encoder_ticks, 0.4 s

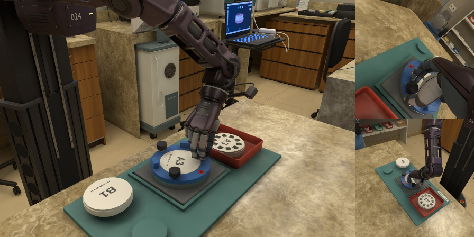R joints 90 3 -143 58 103 -78 152, 545 -144 64, 0 0 -100, -17 -99 0, 33, tips 12 16 104, 19 62 105, 5 62 105, -8 34 52, -18 33 48. Torso joints 780. Base. Camera 699 -678 427, -34 82 -45, 92 39 0
3074,2083,416,2712,3216,1160,3773,33,12,16,104,19,62,105,5,62,105,-8,34,52,-18,33,48,780,0,0,2048

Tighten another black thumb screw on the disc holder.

3132,2224,449,3044,2774,1319,3610,33,12,16,104,19,62,105,5,62,105,-8,34,55,-17,33,50,779,0,0,2048
